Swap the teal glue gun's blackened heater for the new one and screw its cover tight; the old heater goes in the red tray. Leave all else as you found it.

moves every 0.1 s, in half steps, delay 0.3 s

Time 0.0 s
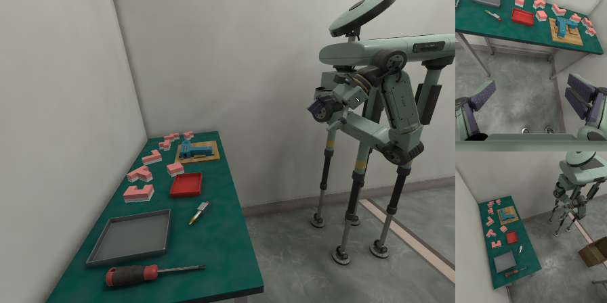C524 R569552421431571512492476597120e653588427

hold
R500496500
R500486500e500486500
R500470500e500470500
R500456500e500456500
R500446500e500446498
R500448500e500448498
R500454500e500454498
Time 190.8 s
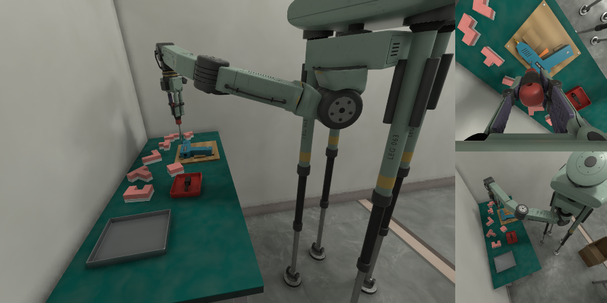C524 R434549484500600500586500449032e483508411

R502500500500376500500
R502500500500376500500
R500500502500374500500
R500498502500374500500
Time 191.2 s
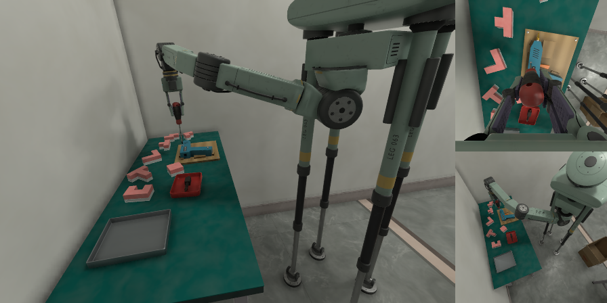C524 R435548484500600500593500536032e484506411

R500498504500374500500
R500500502500374500500
R500500502500376500500
R498500500500376500500
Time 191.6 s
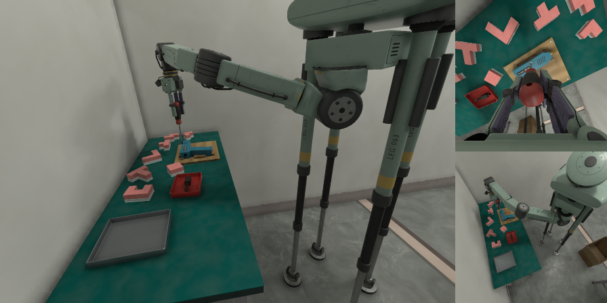C524 R435548485500600500530500595032e484504411

R498498502500374500500
R498500502500374500500
R498498502500382500500
R498500500500426500500
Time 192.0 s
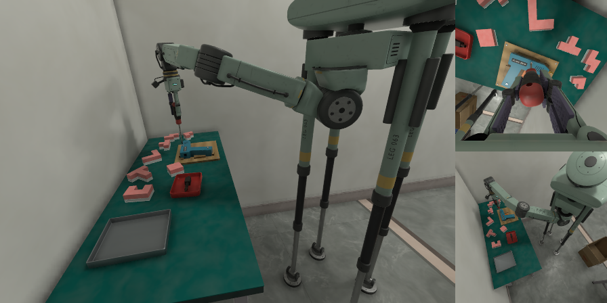C524 R435549485500600500445500583032e485502411

R500498500500468500500
hold
hold
R500508498
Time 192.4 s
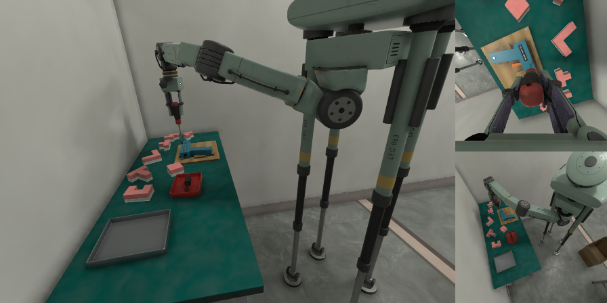C524 R434548485500600500402500521032e486500412

R498516498500508500500
R498514498500550500500
R502506500500596500500
R502504500500620500500
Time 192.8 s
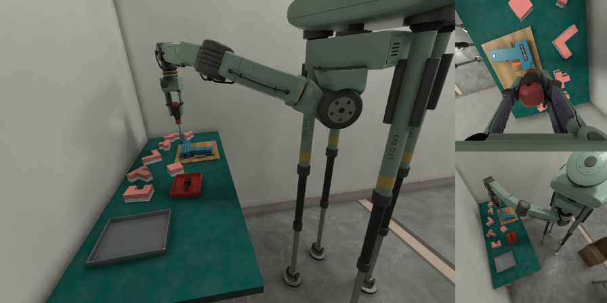C524 R434549485500600500402500519032e486500412

R502504500500624500500
R502504498500626500500
R502504498500626500500
R500504496500626500500
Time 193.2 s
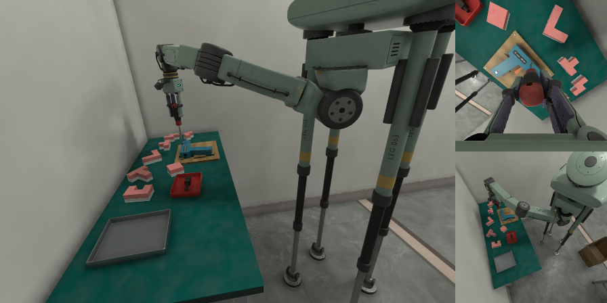C524 R435550485500600500435500576032e485502411

R500504496498626498500
R500504496498628500500
R500504498498626500500
R498504496498626500500
